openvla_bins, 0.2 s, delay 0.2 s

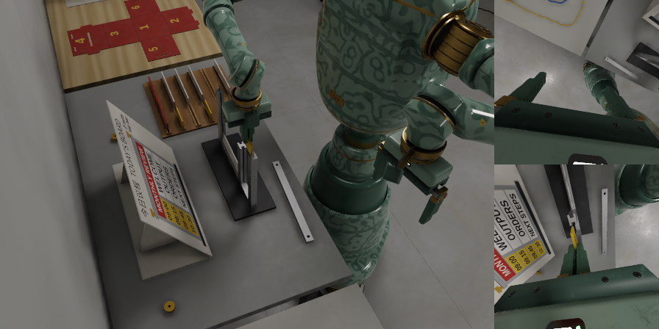R 0 -70 1230, 0 65 76, 93 -27 23, 3. L 284 55 885, 0 64 76, -55 -64 54, 110. Base. Camera 1155, 0 -64 -77

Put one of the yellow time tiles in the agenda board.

128 139 141 128 128 128 0 128 128 128 128 128 128 255 128 128 128
